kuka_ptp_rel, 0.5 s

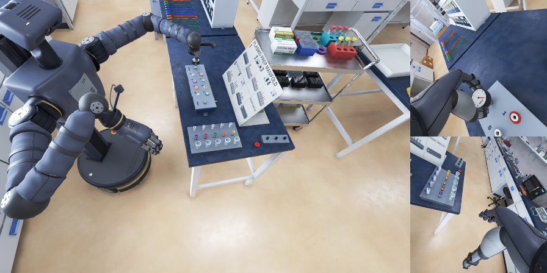R joints 105 53 -70 119 79 -98 62, 485 -199 1034, 0 0 -100, 100 0 0, 96, tips 15 -12 123, 21 106 124, 4 106 125, -13 107 122, -28 104 102. L joints 102 59 -96 85 64 -115 118, 538 482 912, 0 0 -100, 17 -99 0, 41, tips 15 -18 125, 23 -73 125, 6 -74 126, -10 -43 56, -22 -41 51. Torso joints 542. Base. Camera 716 -493 1663, -2 51 -86, 98 19 9

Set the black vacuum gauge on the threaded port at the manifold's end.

R: PTP_REL {A1 -0.01, A2 -0.07, A3 -0.03, A4 -0.05, A5 -0.04, A6 0.00, A7 0.01}
L: PTP_REL {A1 -0.11, A2 0.09, A3 -0.91, A4 0.25, A5 0.24, A6 0.74, A7 0.83}
L: GRIP(26.0)
L: SET_thumb({thumb_x 0.4, thumb_y -2.4, thumb_z -1.2})
